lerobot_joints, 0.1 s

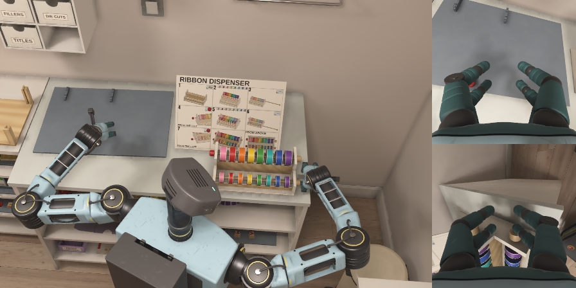R joints 106 51 -117 97 -97 41 25, 613 -202 62, 53 25 -81, -73 -35 -59, 30, tips 19 -23 131, 19 23 132, -19 23 131, -19 -22 131. L joints 105 126 -100 129 -123 58 -41, 383 563 121, 64 36 -68, 58 -81 12, 44, tips 19 30 131, 19 -31 131, -19 -30 131, -19 30 131. Torso joints 570. Base. Camera -501 -384 1544, 57 29 -77, 48 -88 2
{"right_j1.pos": 105.8, "right_j2.pos": 51.3, "right_j3.pos": -116.9, "right_j4.pos": 97.0, "right_j5.pos": -97.1, "right_j6.pos": 40.9, "right_j7.pos": 25.5, "right_grip.pos": 27, "right_thumb_x.pos": 18.5, "right_thumb_y.pos": -22.8, "right_thumb_z.pos": 131.2, "right_index_x.pos": 18.6, "right_index_y.pos": 23.1, "right_index_z.pos": 131.5, "right_middle_x.pos": -18.6, "right_middle_y.pos": 22.8, "right_middle_z.pos": 131.1, "right_ring_x.pos": -18.6, "right_ring_y.pos": -22.4, "right_ring_z.pos": 131.3, "left_j1.pos": 105.5, "left_j2.pos": 126.1, "left_j3.pos": -100.5, "left_j4.pos": 129.1, "left_j5.pos": -123.5, "left_j6.pos": 58.3, "left_j7.pos": -41.5, "left_grip.pos": 40, "left_thumb_x.pos": 18.7, "left_thumb_y.pos": 29.9, "left_thumb_z.pos": 131.1, "left_index_x.pos": 18.6, "left_index_y.pos": -30.6, "left_index_z.pos": 131.3, "left_middle_x.pos": -18.6, "left_middle_y.pos": -30.4, "left_middle_z.pos": 131.2, "left_ring_x.pos": -18.6, "left_ring_y.pos": 30.2, "left_ring_z.pos": 131.2, "t1.pos": 569.5, "forward.pos": 0.0, "left.pos": 0.0, "turn_left.pos": 0.0}

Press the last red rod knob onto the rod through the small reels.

{"right_j1.pos": 105.8, "right_j2.pos": 51.2, "right_j3.pos": -116.9, "right_j4.pos": 97.1, "right_j5.pos": -97.2, "right_j6.pos": 40.9, "right_j7.pos": 25.9, "right_grip.pos": 26, "right_thumb_x.pos": 18.4, "right_thumb_y.pos": -22.9, "right_thumb_z.pos": 131.4, "right_index_x.pos": 18.6, "right_index_y.pos": 23.2, "right_index_z.pos": 131.7, "right_middle_x.pos": -18.6, "right_middle_y.pos": 21.9, "right_middle_z.pos": 130.9, "right_ring_x.pos": -18.6, "right_ring_y.pos": -22.5, "right_ring_z.pos": 131.3, "left_j1.pos": 103.0, "left_j2.pos": 133.4, "left_j3.pos": -102.5, "left_j4.pos": 120.3, "left_j5.pos": -115.0, "left_j6.pos": 43.0, "left_j7.pos": -67.3, "left_grip.pos": 39, "left_thumb_x.pos": 18.7, "left_thumb_y.pos": 29.4, "left_thumb_z.pos": 131.2, "left_index_x.pos": 18.6, "left_index_y.pos": -29.8, "left_index_z.pos": 131.3, "left_middle_x.pos": -18.6, "left_middle_y.pos": -29.8, "left_middle_z.pos": 131.1, "left_ring_x.pos": -18.6, "left_ring_y.pos": 29.6, "left_ring_z.pos": 131.1, "t1.pos": 570.2, "forward.pos": 0.0, "left.pos": 0.0, "turn_left.pos": 0.0}
